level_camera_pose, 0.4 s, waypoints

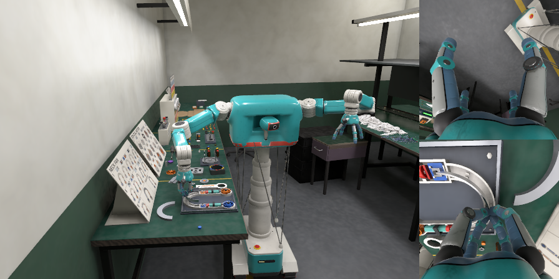R -132 662 1250, 0 100 -1, -73 1 69, 0, tips 0 -6 121, 7 0 123, 0 7 122, -6 0 122. L 713 444 1422, 0 100 0, -100 0 -4, 126, tips 0 73 123, 73 0 123, 0 -73 123, -73 0 123. Base. Camera 1516, -1 30 96, 100 2 0
R467666563500600499427501569000t500500500i500500500m500500500r500500500 L678611606500600500400500496126t500500500i500500500m500500500r500500500 B500500500

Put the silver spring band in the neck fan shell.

R467667563t500517488i471501476m500472478r529500476
